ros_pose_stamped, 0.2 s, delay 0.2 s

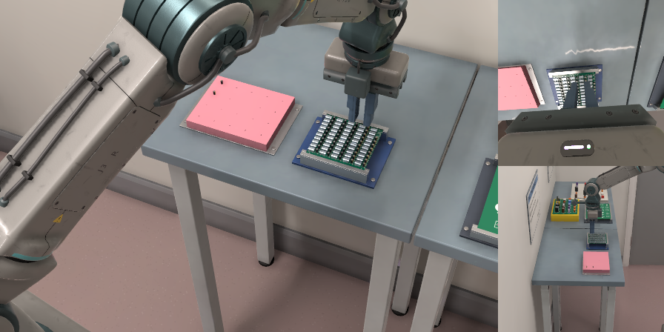R 666 -154 864, 0 0 -100, 15 -99 0, 13. Camera -48 -481 1651, 52 40 -76, 56 -83 -5
pose: {position: {x: 0.6661, y: -0.1544, z: 0.8638}, orientation: {x: -0.997, y: -0.077, z: 0.001, w: 0.000}}
gripper: {position: 0.0126}

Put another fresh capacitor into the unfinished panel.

pose: {position: {x: 0.6516, y: -0.0528, z: 0.8670}, orientation: {x: -0.997, y: -0.077, z: 0.001, w: 0.000}}
